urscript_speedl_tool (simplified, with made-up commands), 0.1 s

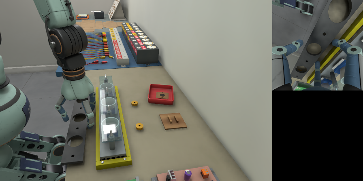R -172 391 469, 1 100 0, 99 -1 15, 89, tips 0 -53 146, 46 26 147, -45 26 147. Base. Camera 414, 1 52 85, 100 -1 0

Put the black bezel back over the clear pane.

speedl(in_tool([0.000, 0.000, 0.000, 0.00, 0.00, 0.00]), a=5)
rq_move(94)
set_thumb([0.000, 0.000, 0.000])
set_index([0.000, 0.000, 0.000])
set_middle([0.000, 0.000, 0.000])
set_base([0.000, 0.000, 0.00])
